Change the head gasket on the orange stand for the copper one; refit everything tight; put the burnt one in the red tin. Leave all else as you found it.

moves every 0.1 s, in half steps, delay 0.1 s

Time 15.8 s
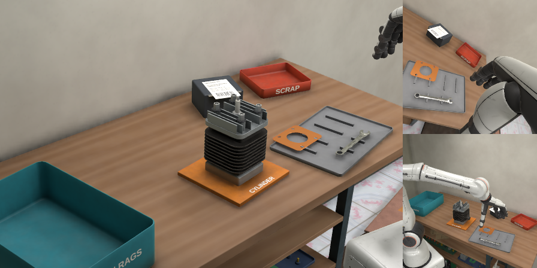C529 R626659627500600499451501587136t521485675i530648677m506649678r482650673l460647646e630573502

hold
B505501500
B518503500
R498500502 B533505500
B541507500
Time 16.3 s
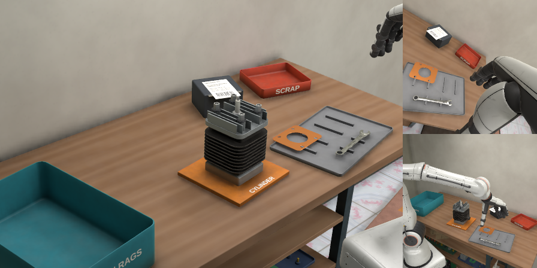C529 R622659632499600500451500587136t521484675i530648677m506649678r482650673l460647646e626573507

B537506500
B524504500
hold
hold
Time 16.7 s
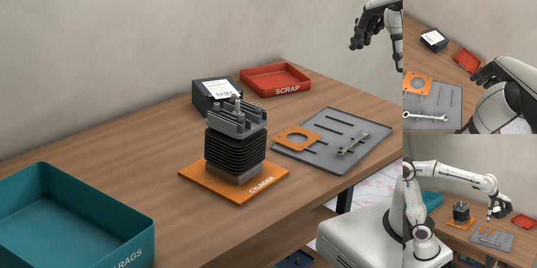C529 R614660642500600499451501587136t521484675i530648677m506649678r482650673l460647646e619573516

hold
hold
hold
hold
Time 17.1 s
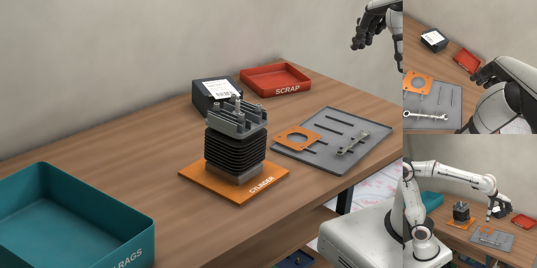C529 R615659641500600499451501587136t521484675i530648677m506649678r482650673l460647646e619573516

hold
hold
R500492500e500492500
R500476500e500476500
R500460500e500462500
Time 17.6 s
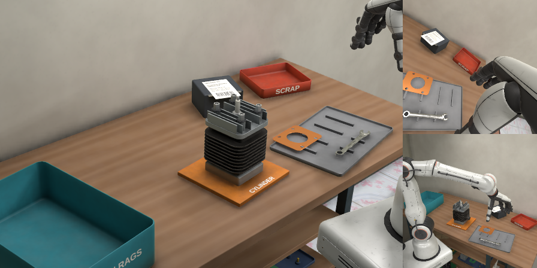C529 R615657641500600499451501587136t521484675i530648677m506649678r482650673l460647646e619571516

R500454498e500456500
R500460498e500458500
R500472500e500468500
hold
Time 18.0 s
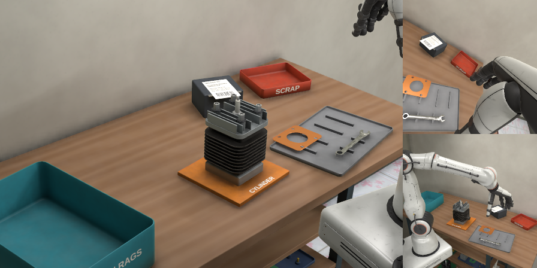C529 R615649641500600499451501587136t521484675i530648677m506649678r482650673l460647646e619564516

hold
hold
hold
hold
hold
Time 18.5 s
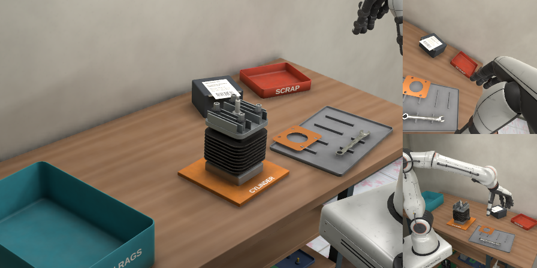C529 R615648641500600499451501587136t521484675i530648677m506649678r482650673l460647646e619562516

Ri501500500r500495501
Ri502500500m501500500r500467498l502482507
Ri503500500m502500500r502419471l506440504
Rm503500500r503416436l510412472
Rr503447427l508431436
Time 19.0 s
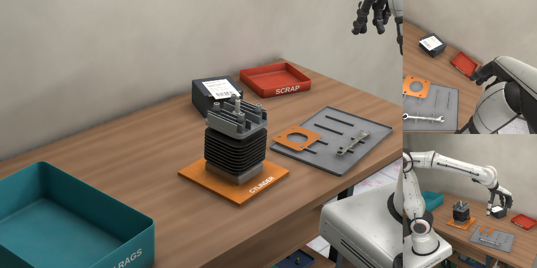C529 R615648641500600499451501587136t521484675i533648677m508649678r484571644l466586649e619562516

Ri501500500r501486451l503469439
Rr501500482l501497468
Rr500501495l500501490
R498498498l501501496
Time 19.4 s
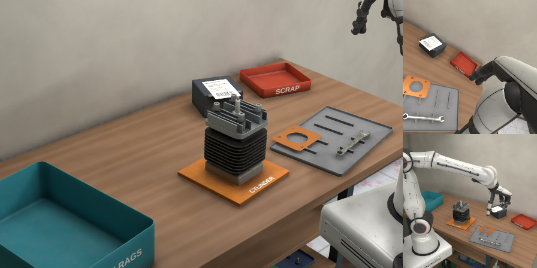C529 R615648641500600499451501587136t521484675i534648677m509649678r486557596l470554588e619562516

R493498495500502500500r500500498l501501496
R482498491500508500500t500504501i500493501m500496500
R467498487500512500500t500509501i500488501m500491500l500500499
R452496482500516500500t500511501i500486500m500488500
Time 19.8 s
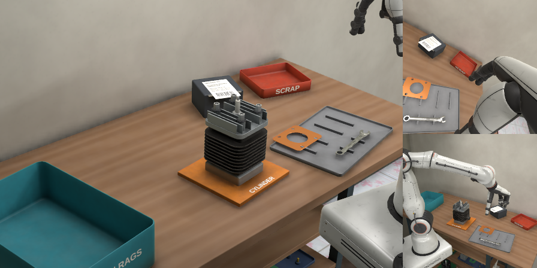C529 R612648640500600499454501589136t521486676i534644678m509647678r486557594l470555585e619563514

R437496476500522500500t500513500i500489500m500488500
R428496472500526500500t500512500i500489500m500488500
R426496470500526502500t500513500i500487500m500488500
R426496470500524502500t500514500i500488500m500488500
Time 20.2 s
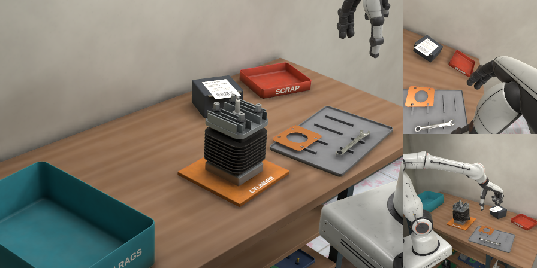C529 R596648634500600499472501596101t522504676i533625678m509629678r486557594l469555585e623565504

R428496472500524502500t500511500i500495500m500488500
R428498472500526502500t500504500i500496500m500495500
R426498472500526502500t500503500i500498500m500495500
R423498466498528500500t500506500i500495500r500500499l501500499
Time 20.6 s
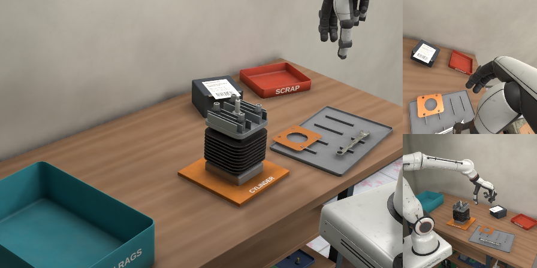C529 R583647628500600500489500599083t522514677i533618678m509619678r486557594l469555585e629565502

R418496461498532500500t499500500i500499500m500499500r500500501l501500500
R417496453498534502500t499500500m500499500
R422498444498532502500t500498500r500500501
R426498435498532500500i500501500
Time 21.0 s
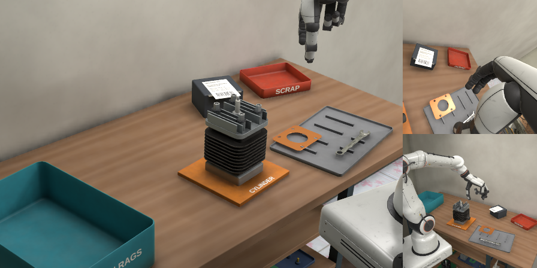C529 R565646619500600501513500599080t521516677i533616678m509617678r486557594l470555585e634564509

R429498429496534501500
R435500426496534501500
R438500421496534501500
R437498417494534501500
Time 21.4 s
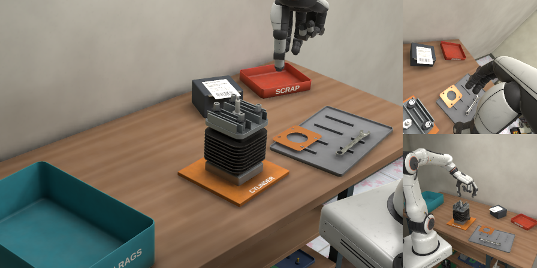C529 R548645602500600502541498591080t521516677i533617678m509617678r486557594l470555585e630562521

R438500419494534501500
R440500423494532499500
R447500428494530499500
R457500440494524501500
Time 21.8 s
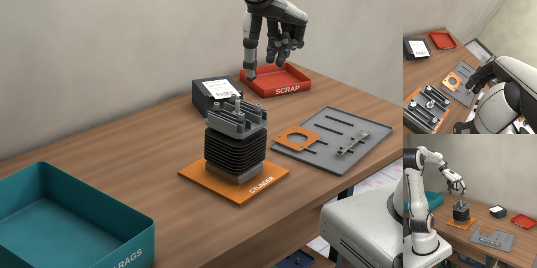C529 R537645587500600503560498580080t521515677i533617678m509617678r486557594l470555585e620562526

R466500453494520501500
R478500467494514501500
R486502480494510501500
R496500490
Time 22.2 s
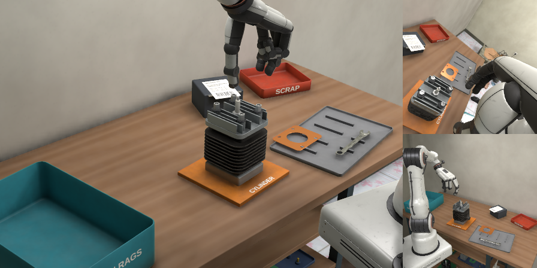C529 R529645577500600502570499572080t521515677i533617678m509617678r486557594l470555585e610562528

R500500498
hold
hold
hold
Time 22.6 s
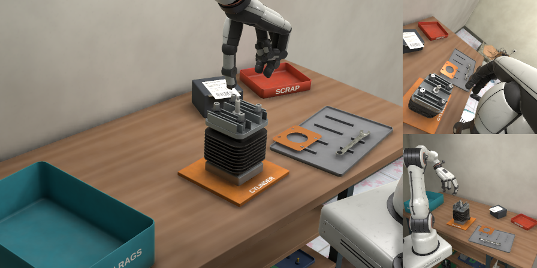C529 R529645576500600500571500570080t521515677i533617678m509617678r486557594l470555585e609563528

hold
hold
R506498501
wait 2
R502498500
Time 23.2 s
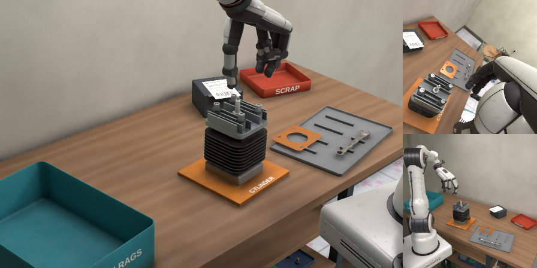C529 R529645576500600500571500571080t521515677i533617678m509617678r486557594l470555585e609563528

hold
R502500502500502500500t500504500i500496500m500496500
R503502504500504500500t500510500i500491500m500490500
R502504510500510500500t500512500i500488500m500488500
R501510516500518500500t500511500i500488500m500488500
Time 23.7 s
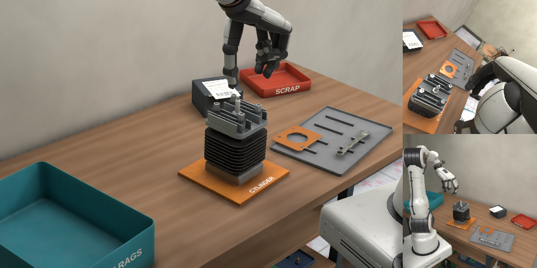C529 R529645577500600500573500568063t521524677i533609678m508608678r486557594l470555585e608563528

R500516522500526500500t500510500i500488500m500488500
R498518525500530500500t500509500i500488500m500488500
R497518529500532500500t500509500i500488500m500488500
R497520529500532500500t500510500i500488500m500489500
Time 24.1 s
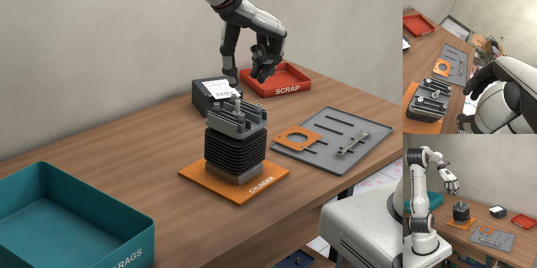C529 R528649582500600500586500550037t522535677i534594678m508593678r486557594l470555585e599565532

R497520529500530500500t500510500i500495500m500495500
R498516527500528500500t500500499
R500514524500524500500t501510497i499494498m500493497r500500498l500501498
R501510518500518500500t500502500i500498500m500498500r500500499l500501500
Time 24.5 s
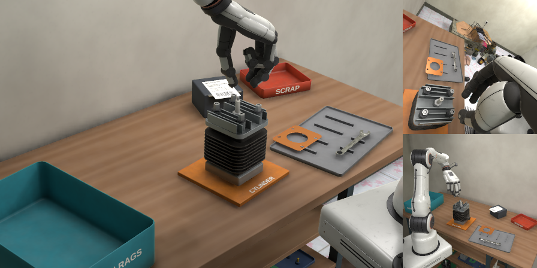C529 R527653588500600500595500533025t522542676i533588678m508588678r486557594l470555585e593567536

R500506510500510500500t500502501
R501500504500504502500t499499502r500500501l500500501
Rt500504499i500497499m500498499
R504498499t500502500i500501500m500501500
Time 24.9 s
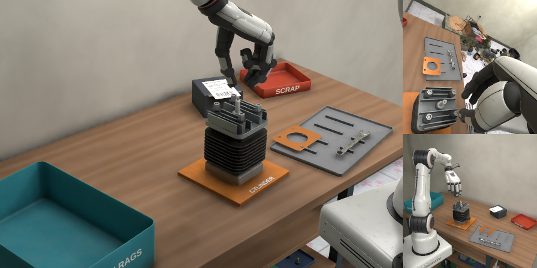C529 R527654590500600500597500526018t522546677i533585678m508585678r486557594l469556584e590568538

Ri500501500
R502500500500500500500
R504502499500504500500
R504504499500510500500
R504508497500518500500
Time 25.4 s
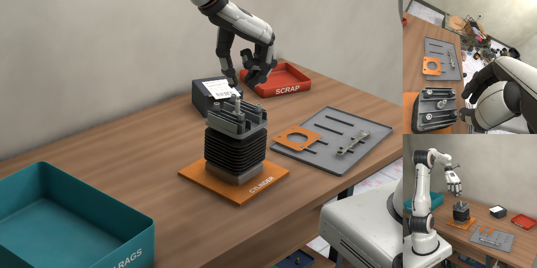C529 R527654589500600500597500525018t522547677i533586678m509586678r486557594l469556584e590568538

R501512496500526500500
R501514496500530500500
R503516495500530500500
R503516495500532500500
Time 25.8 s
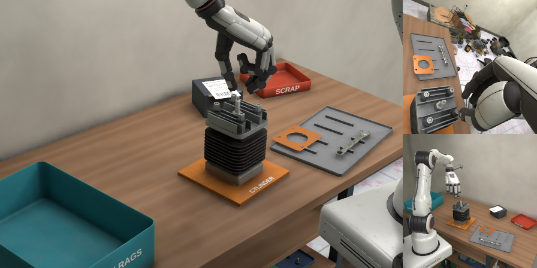C529 R527657589500600500600500507018t522547677i533586678m509586678r486557594l469556584e586570540

R503518495498532500500
R503516495498528500500
R503512495498524502500
R504508497500516502500
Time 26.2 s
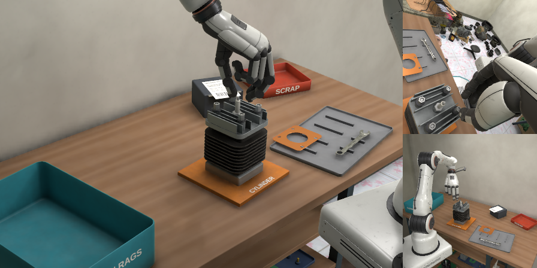C529 R527661588501600500599499484018t522547677i533586678m509586678r486557594l469556584e583572544

R504504499500510500500
hold
hold
hold
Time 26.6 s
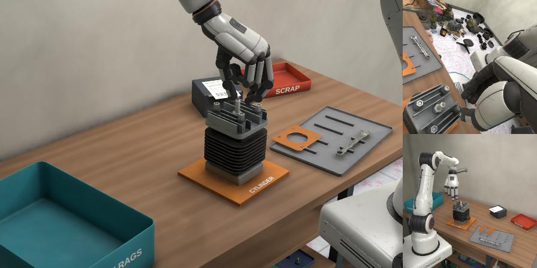C529 R527662587501600500597499475018t522547677i533586678m509586678r486557594l469556584e582573545

R504506499
R502512500t500504499i500499499m500498499r500500499l501500499
R502520500500502502500t500502500i500498500m500498500r500501500l501500500
R502526498t500503500i500499500m500499500r500500499
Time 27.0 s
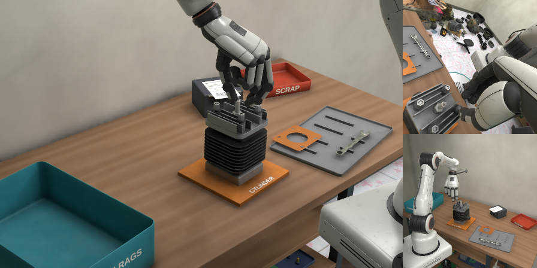C529 R527665587500600500597500475015t522549676i533585677m508585677r486557593l470556584e582573545

R504528499t500505499i500498500m500498500r500500497l500500498
R504528497t499500500i500499500m500499500r500500501l500499500
R502522500t500502500r500500501
R502516500t500500501i500499501m500498501
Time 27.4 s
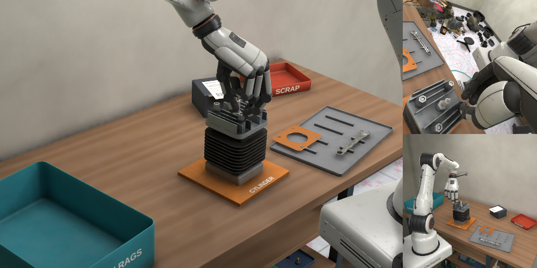C529 R527671587500600500597500475011t522551676i533584678m508584678r486557593l470555584e581574546

R504510499t500503500i500496500m500496500
R504508499t500504500i500495500m500495500
R502504500t500504500i500494500m500494500
Rt500499500i500495500
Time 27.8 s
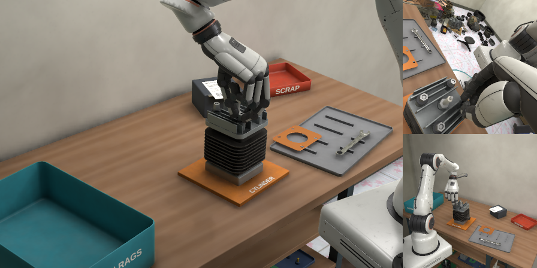C529 R527673587500600500597500475005t522553677i534580678m508580678r486557594l470555584e580574546

Ri500494500m500501500
R502502500500496500500t500503499i500498499m500499499
R502502500500478500500t500508498i499497498m500497498r500500498l501501498
R502500498500454500500t501512497i498496498m500495498r500500496l501501496
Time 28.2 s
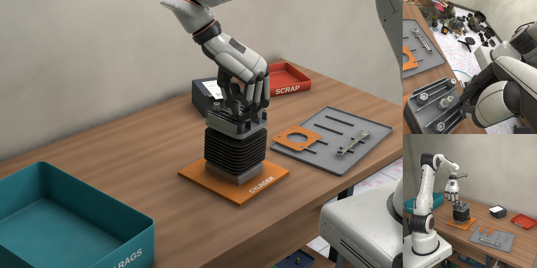C529 R527674587500600500598500478003t522553676i534577678m508578677r486557593l470555584e580574546

R502498498500426502500t501512497i498495498m500495498r500500496
R504498497502406502500t500511497r500500496l501501496
R504498497502396502500t500510497i499494498r500500496l501501496
R504498497502396500500r500500496
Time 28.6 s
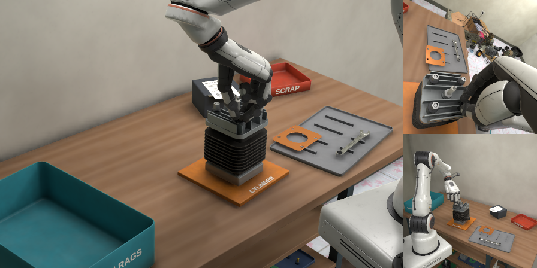C529 R527674587499600499589501545001t522555677i533577678m508577677r486557588l470557579e590568536

R504498497504396499500r500501496l500501497
R504496497504396501500r500501496l500501497
R504496499502392502500
R504496499502394502500t499510497r499501496l500501497
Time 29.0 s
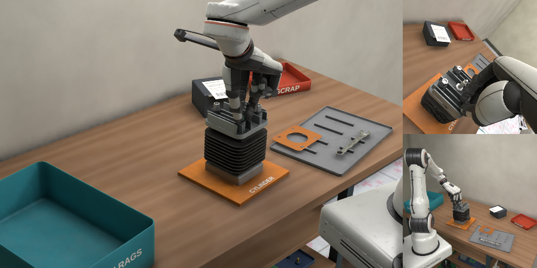C529 R527674586500600499540501592001t522555676i534577678m509577677r486558583l470558575e604563530

R504496499502400502500
R506496501503402504500t500509497i499496498m500497499
R504496501501420504500t500504499i500498499m500498499r500500501l500500501
R504496501501438504500t500499500i500501500m500501500
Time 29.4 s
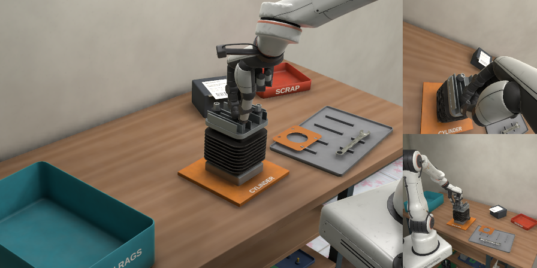C529 R528674586501600499467501594000t522555676i534578678m508576677r486558581l469559573e626562523

R501494504501466504500r501500502l501499501
R501488504t499497500i499501500m500504500
R500480502t500498500i499501500m500505501
R500474500500504500500t500496500i500504500m500506501
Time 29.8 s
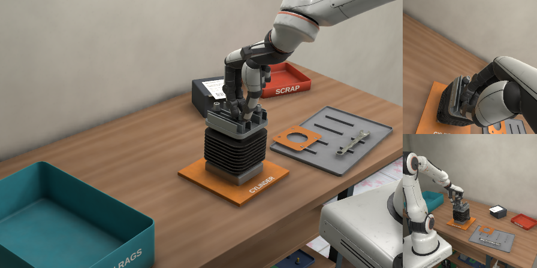C529 R528672586499600500447500585005t522552677i534580678m508579677r487558583l470558574e633563519

R502484500498524500500i500505500r499499502l500499502
R500492500498550500500r499499503
R500500500500568498500t499499500i500501500m500501500r499501506l500498507
R498500500500582498500m501501500r500501506
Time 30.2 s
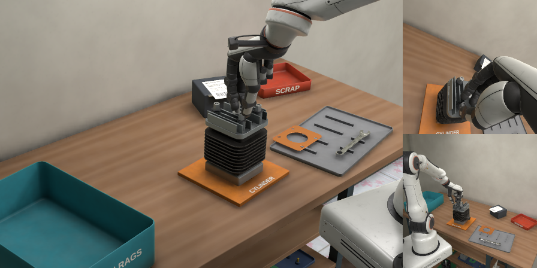C529 R528669586499600499470500595013t522549677i534584678m508583678r486557585l469557576e632563520

R498502500500594498500r500500505l501499505
R496502501498602498500r500500503
R498504502498608498500r500500503l501500503
R498504502497610496500r500500503
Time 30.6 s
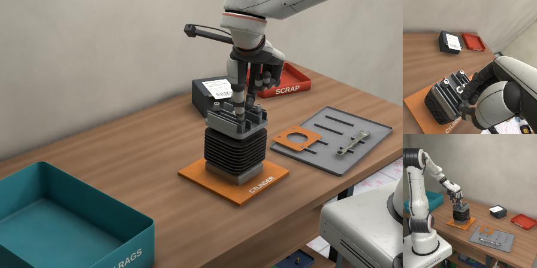C529 R527669586498600500540501592013t521549677i534584678m509584678r486558591l470555582e614562527

R500506502497610496500l500500502
R500506502497610496500
R501506504498608498500
R503504504498608498500
